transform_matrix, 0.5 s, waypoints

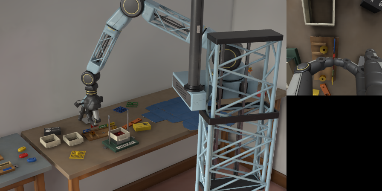R 406 615 51, 0 1 -100, 94 34 1, 0, tips 0 -12 158, 30 104 173, 0 8 160, -30 101 173. Base. Camera -1707 788 1078, 90 -20 -38, -21 -98 0
matrix: -0.336 0.942 0.005 0.406 0.942 0.336 0.011 0.615 0.009 0.008 -1.000 0.051; gripper: 0.000; thumb: 0.000 -0.012 0.158; index: 0.030 0.104 0.173; middle: 0.000 0.008 0.160; ring: -0.030 0.101 0.173
base: 0.000 0.000 0.000

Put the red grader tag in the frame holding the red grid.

matrix: -0.348 0.938 0.003 0.381 0.937 0.347 0.025 0.599 0.022 0.011 -1.000 0.092; thumb: 0.000 -0.005 0.154; index: 0.030 0.108 0.170; middle: 0.000 -0.002 0.154; ring: -0.030 0.096 0.176
